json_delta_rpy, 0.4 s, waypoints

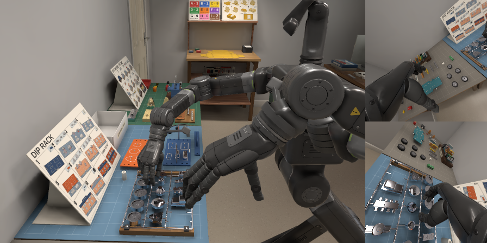R 492 33 79, 0 0 -100, 34 94 0, 37, tips 15 21 124, 23 72 125, 6 73 125, -10 40 66, -22 39 59. L 305 474 370, 0 0 -100, -100 0 0, 96, tips 15 12 123, 21 -106 124, 4 -106 125, -13 -107 122, -28 -104 102. Base. Camera 365 869 687, 3 -91 -42, -100 -3 0

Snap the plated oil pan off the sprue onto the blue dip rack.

{"right": {"position": {"x": -96.5, "y": 54.1, "z": -6.5}, "rotation": {"roll": 0.0, "pitch": 0.0, "yaw": 18.7}, "thumb": {"thumb_x": 0.1, "thumb_y": -0.2, "thumb_z": 0.0}, "index": {"index_x": 0.0, "index_y": 0.1, "index_z": 0.0}, "middle": {"middle_x": 0.0, "middle_y": 0.1, "middle_z": 0.0}, "ring": {"ring_x": -0.1, "ring_y": 0.0, "ring_z": -0.4}, "little": {"little_x": 0.3, "little_y": 0.0, "little_z": -0.4}}, "left": {"position": {"x": -0.4, "y": -0.3, "z": 0.2}}, "base": {"forward": 0.0, "left": -0.1, "turn_left": 0.0}}
